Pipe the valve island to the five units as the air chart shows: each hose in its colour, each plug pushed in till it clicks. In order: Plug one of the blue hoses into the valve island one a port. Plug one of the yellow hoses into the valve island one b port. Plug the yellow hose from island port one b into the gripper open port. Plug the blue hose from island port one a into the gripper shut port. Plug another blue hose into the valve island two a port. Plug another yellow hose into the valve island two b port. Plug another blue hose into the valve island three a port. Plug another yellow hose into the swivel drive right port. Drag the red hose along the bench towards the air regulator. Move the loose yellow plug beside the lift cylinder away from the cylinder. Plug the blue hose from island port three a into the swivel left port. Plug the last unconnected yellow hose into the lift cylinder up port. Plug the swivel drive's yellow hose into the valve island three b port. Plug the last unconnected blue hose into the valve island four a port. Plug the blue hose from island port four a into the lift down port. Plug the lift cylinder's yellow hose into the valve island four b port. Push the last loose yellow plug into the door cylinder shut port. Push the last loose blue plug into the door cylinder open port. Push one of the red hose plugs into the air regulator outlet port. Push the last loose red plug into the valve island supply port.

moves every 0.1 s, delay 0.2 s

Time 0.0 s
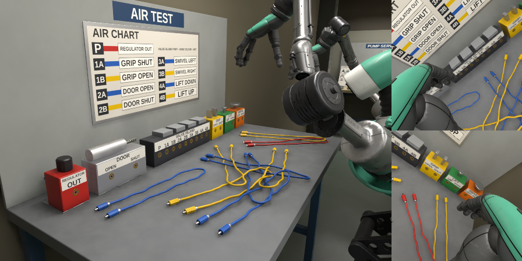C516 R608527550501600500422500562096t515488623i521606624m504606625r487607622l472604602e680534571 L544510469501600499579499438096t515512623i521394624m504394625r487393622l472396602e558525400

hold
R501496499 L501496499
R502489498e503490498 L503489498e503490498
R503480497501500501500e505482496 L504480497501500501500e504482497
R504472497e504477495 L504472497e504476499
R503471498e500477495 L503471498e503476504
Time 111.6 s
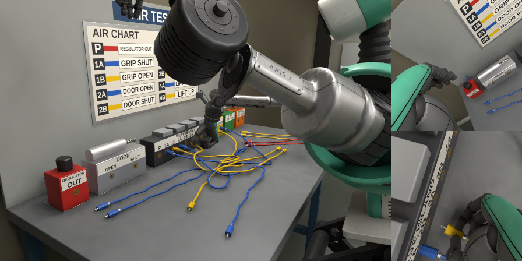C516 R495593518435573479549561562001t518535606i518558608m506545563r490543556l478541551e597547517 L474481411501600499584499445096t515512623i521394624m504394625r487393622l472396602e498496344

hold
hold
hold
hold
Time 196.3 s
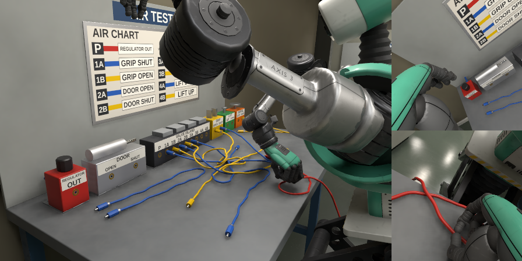C516 R568600454508599509579500439000t519539606i519553609m507545563r490543555l478542551e592516517 L476481413501600499583499445096t515512623i521394624m504394625r487393622l472396602e499497346

hold
hold
hold
hold
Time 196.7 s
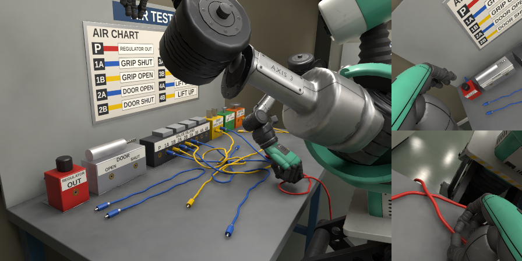C516 R568600454508599509579500439000t519539606i519553609m507545563r490543555l478542551e592516517 L476481413501600499583499445096t515512623i521394624m504394625r487393622l472396602e499497346

hold
hold
hold
hold
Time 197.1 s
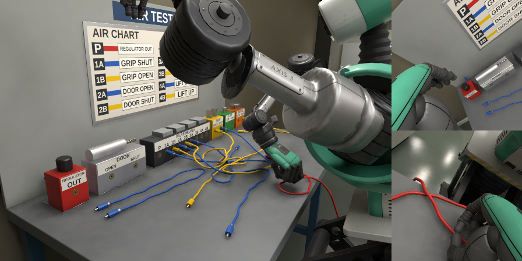C516 R568600454508599509579500439000t519539606i519553609m507545563r490543555l478542551e592516517 L476481413501600499583499445096t515512623i521394624m504394625r487393622l472396602e499497346

hold
hold
hold
hold
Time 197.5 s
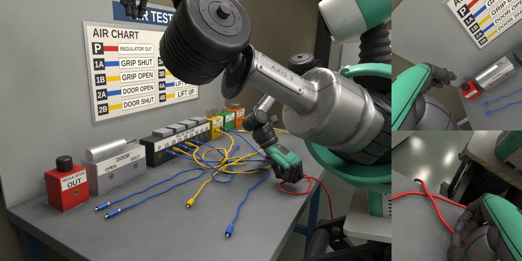C516 R568600454508599509579500439000t519539606i519553609m507545563r490543555l478542551e592516517 L476481413501600499583499445096t515512623i521394624m504394625r487393622l472396602e499497346

hold
hold
hold
hold
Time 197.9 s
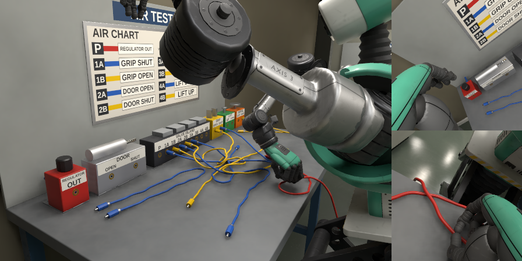C516 R568600454508599509579500439000t519539606i519553609m507545563r490543555l478542551e592516517 L476481413501600499583499445096t515512623i521394624m504394625r487393622l472396602e499497346

hold
hold
hold
hold
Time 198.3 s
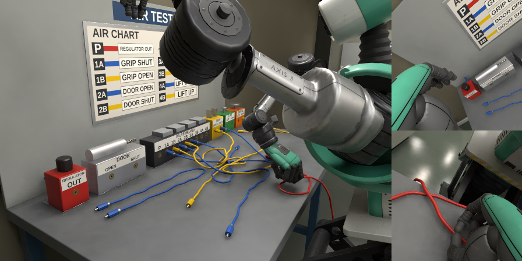C516 R568600454508599509579500439000t519539606i519553609m507545563r490543555l478542551e592516517 L476481413501600499583499445096t515512623i521394624m504394625r487393622l472396602e499497346

hold
hold
hold
hold
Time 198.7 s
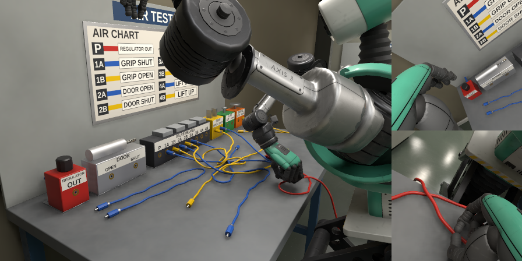C516 R568600454508599509579500439000t519539606i519553609m507545563r490543555l478542551e592516517 L476481413501600499583499445096t515512623i521394624m504394625r487393622l472396602e499497346

hold
hold
hold
hold
